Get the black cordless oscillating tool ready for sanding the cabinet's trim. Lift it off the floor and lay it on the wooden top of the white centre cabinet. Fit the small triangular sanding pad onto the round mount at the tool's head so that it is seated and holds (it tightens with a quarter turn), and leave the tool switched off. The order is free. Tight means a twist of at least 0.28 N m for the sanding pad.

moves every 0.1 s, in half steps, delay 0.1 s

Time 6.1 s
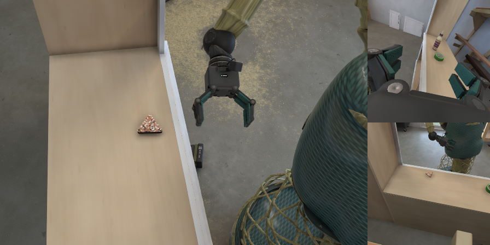C554 R537699387504527404400493494112e604608506

hold
R504514510
R508534527
R512556545503500500500
R516574555507500502500
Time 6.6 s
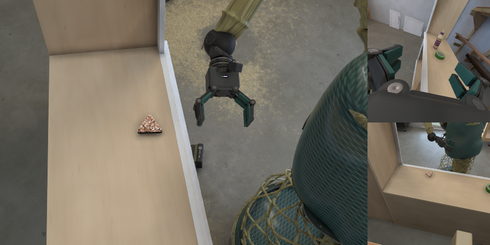C554 R539706393504528404400493494112e603611510

R517584559508502503500
R516586561511502504500e493522525
R514590559514502504500e492514512
R512590556518504505500
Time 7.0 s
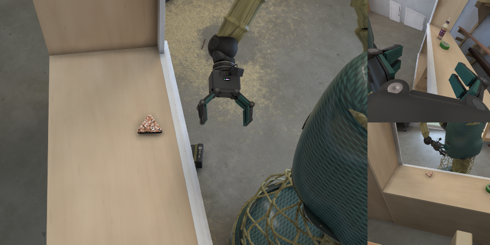C554 R542725406501535406401491495112e601617517

R512592553522504507500
R510594555524504506500
R509596553525506507500
R508596549525506507500
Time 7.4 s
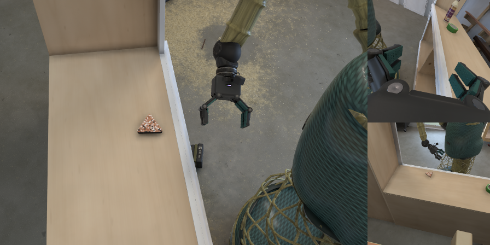C554 R545746418496549413401486497112e599622520

R507596547523504509500
R504596544523504509500e473538515
R501598541525506507500e473546521
R500600540523506509500e475560535
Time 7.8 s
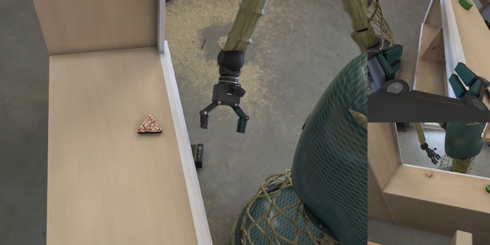C554 R546768428489563423402481498112e593632526

R500602540522506507500e480576547
R499602538522506507500e485590556
R496602532522506510500e490604559
R497602530522506510500
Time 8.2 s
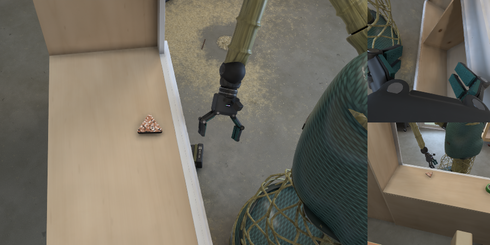C554 R545791437482573434403474498112e590652538

R498602531521506509500
R496602532521506509500
R499604533519508510500e521636558
R501602531519508510500e526638549
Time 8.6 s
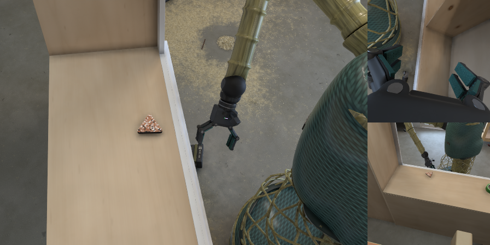C554 R545814444475581447405469498112e593681551

R500600534519506510500e530630540
R502602536518506508493e532622533
R503600534516506510500
R505600536518506511488
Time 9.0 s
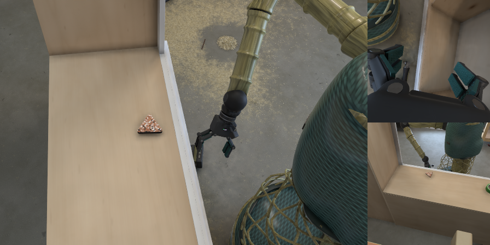C554 R545836451467585459407463497105e599707558

R505600536518506511500
R505600536516506510492
R506600537515506511500
R507600539515506511492
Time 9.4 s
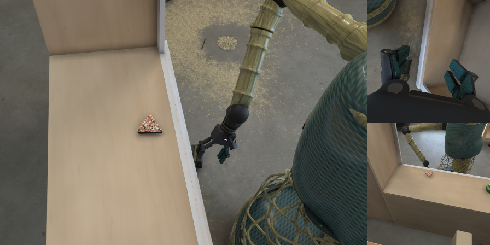C554 R546859459460587472410457496091e607730560

R509598537515506511500e546598497
R509598537515504511492e547596493
R509598540515504511500
R509598540515506511492
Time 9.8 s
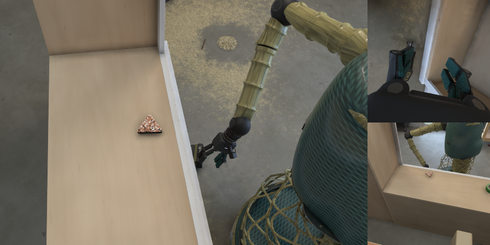C554 R548881468452586483413451493076e616750558

R510598539515506511500
R510598539512504511492
R510598539511504509500
R510596539508502506497e539570474
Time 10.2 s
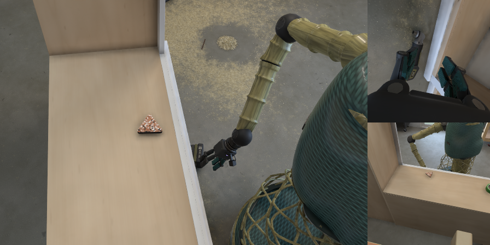C554 R551903477446584493417446492061e624768553

R510596539507502505500e537566473
R511596540504502505500
R510582533
R507560526501500502500
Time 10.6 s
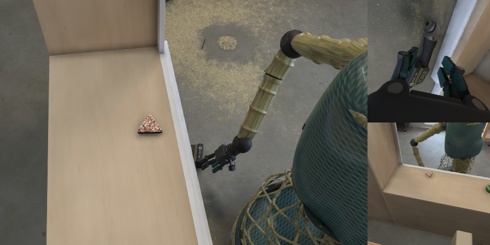C554 R553923485444583496418444491058e631781547

R505536514
hold
R497500500
hold
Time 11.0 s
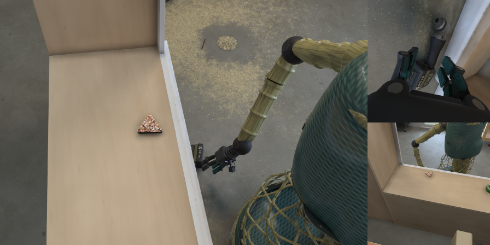C554 R554928487443582497418443490058e632784545

hold
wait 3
R497498500
hold
hold
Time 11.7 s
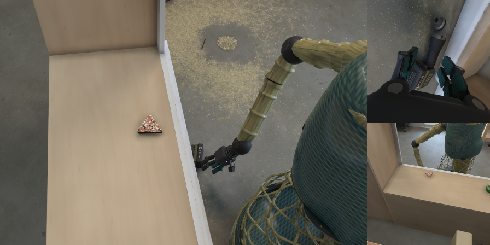C554 R553928487443582497418443490058e632784545

R497502500
R484514503
R468526506
R450540509500498500500
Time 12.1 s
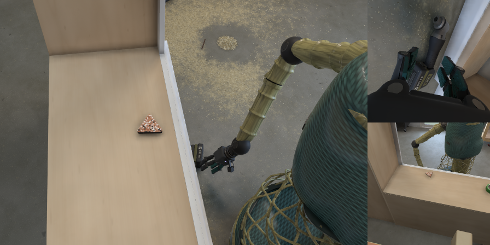C554 R551930487443582497418443490058e629786542

R438550511
R438556511500498500500
R445554510
R458546510
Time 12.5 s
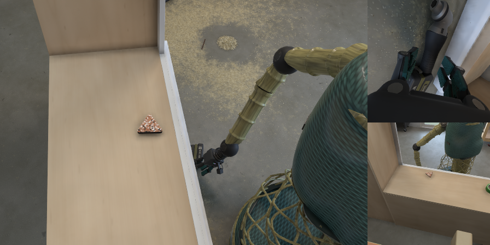C554 R537941490443582495419443489058e621794532

R473536508
R478526506
R486522505
R491512502
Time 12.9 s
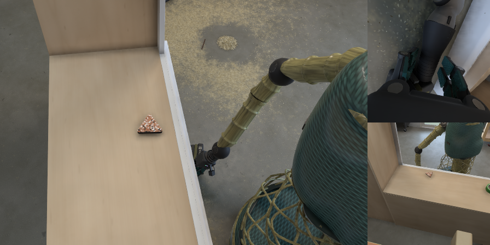C554 R531949492443582495418443489058e619799525

hold
R500500500501500502460
R500500500501500502460
R500500500500500500460
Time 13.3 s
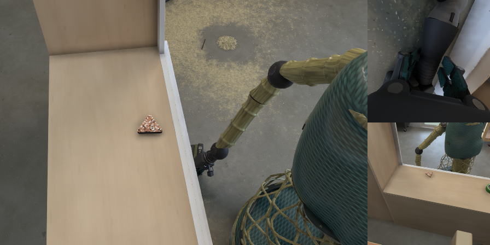C554 R531950492443582496419443489049e619799524

R500500500500500500490
R500500500500500500490
R500500500500500500490
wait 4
R504480499
R511458498
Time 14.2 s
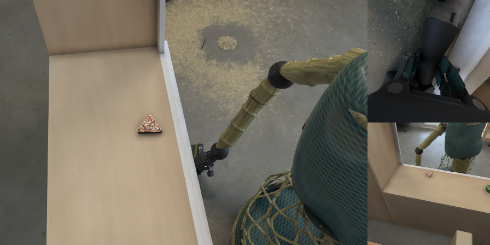C554 R531949491443582495419443490044e620799525

R517424498
R520402496e495422573
R525384492e496416575
R525382489504502499500e491416566
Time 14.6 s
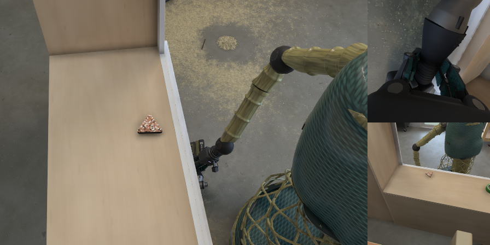C554 R537931490443582495418443490044e621784540

R522384486506506498500e484420554
R519388486507510496500e483426544
R517388483509514495500e481432536
R518388481509518492500
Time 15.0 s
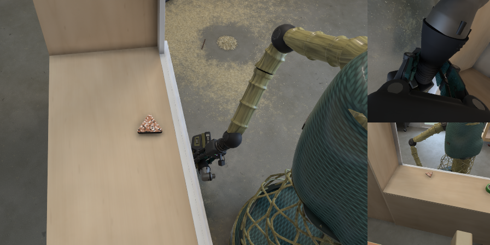C554 R542907487446584503416446496044e619768550

R518388479511522491500
R516386478514528488500
R516388476514532485500e464458502
R515388474514534483500e466466498
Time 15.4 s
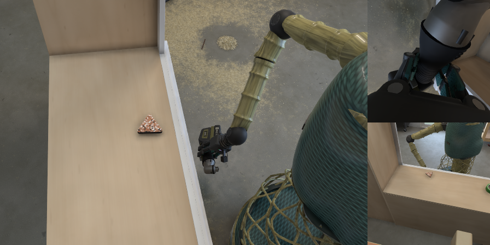C554 R547885482457588519412454512044e614757554

R516390473511536482500e461470492
R515388471511536482500
R513388470510536481500
R513388470509536479500
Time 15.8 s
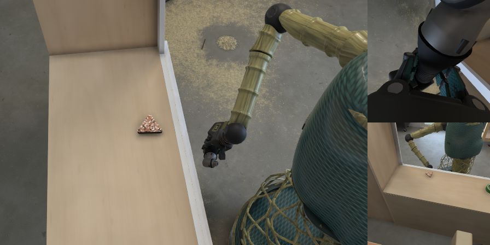C554 R551862476477592532413465535044e607750554

R514388467506536479500e465478488
R512388465503536482500e472482490
R514390467500536482500
R512390468497536481500
